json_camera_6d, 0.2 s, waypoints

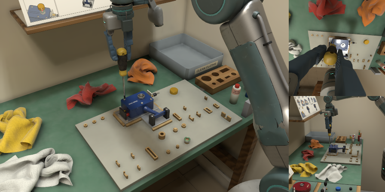R -62 -138 904, 3 82 58, 93 -24 29, 31. Base. Camera 695, 0 -80 -60
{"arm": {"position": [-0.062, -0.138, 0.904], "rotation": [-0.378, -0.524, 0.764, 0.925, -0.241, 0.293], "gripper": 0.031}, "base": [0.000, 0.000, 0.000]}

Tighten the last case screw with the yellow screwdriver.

{"arm": {"position": [-0.063, -0.137, 0.905], "rotation": [-0.378, -0.524, 0.763, 0.925, -0.241, 0.293], "gripper": 0.021}, "base": [0.000, 0.000, 0.000]}
